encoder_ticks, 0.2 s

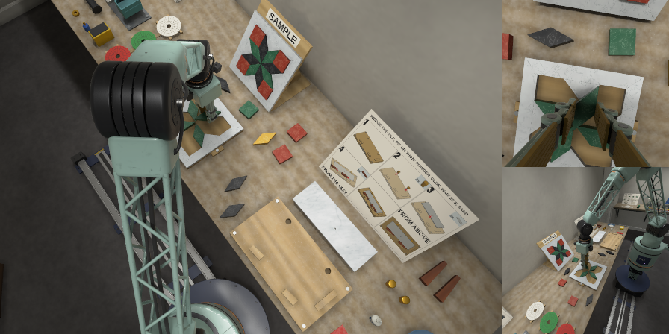R joints 40 37 104 1 38 49, 617 -486 74, 2 -1 -100, -100 -2 -2, 37. Torso joints 55. Base. Camera 23 -239 1272, 27 -19 -94, -61 -79 -1
2500,2472,3234,2054,2475,2602,37,55,0,0,2048

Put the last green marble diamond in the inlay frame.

2500,2478,3235,2048,2480,2623,28,55,0,0,2048
